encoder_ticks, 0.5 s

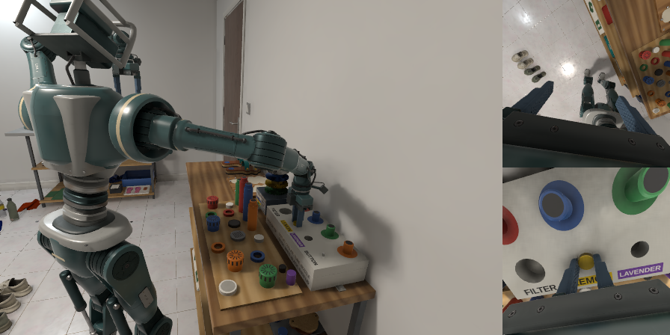R joints 70 79 -94 77 91 -67 45, 401 -558 93, 0 0 -100, -73 -68 0, 26. L joints -24 134 58 105 135 -99 50, 353 221 504, 0 0 -100, 0 -100 0, 110. Torso joints 492. Base. Camera -439 -755 583, 86 40 -32, 44 -90 5
2847,2943,984,2924,3087,1290,2563,26,1771,3578,2708,3244,3589,924,2620,110,492,0,0,2048

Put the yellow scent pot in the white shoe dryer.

2846,2944,984,2925,3087,1290,2562,42,1771,3578,2708,3245,3588,924,2620,110,492,0,0,2048
